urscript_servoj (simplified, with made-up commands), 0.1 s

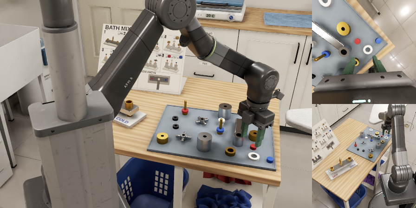R joints 89 51 70 0 59 -7, 3 -590 85, 1 0 -100, -99 -12 -1, 52. Torso joints 481. Base. Camera -660 67 737, 78 -36 -51, -42 -91 0
servoj([1.5573, 0.8970, 1.2166, 0.0079, 1.0298, -0.1135])
rq_move(134)
set_torso([0.481])
set_base([0.000, 0.000, 0.0000])

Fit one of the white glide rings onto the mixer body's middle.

servoj([1.5798, 0.9574, 1.1821, -0.0024, 0.9996, -0.1160])
set_base([0.000, 0.000, 0.0001])
